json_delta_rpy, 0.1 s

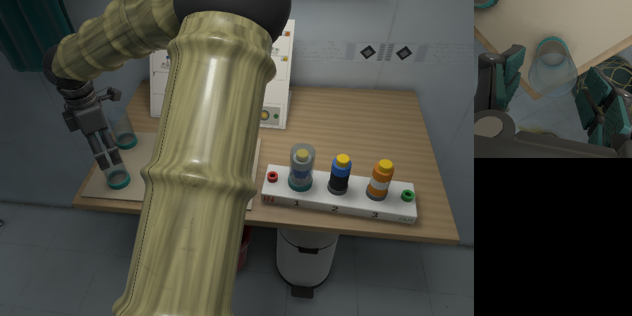R 614 233 122, 0 -1 -100, -62 -78 1, 72. Base. Camera 159 -322 722, 63 29 -72, 36 -93 -6

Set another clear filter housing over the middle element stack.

{"arm": {"position": {"x": -0.4, "y": 0.1, "z": -3.6}}}
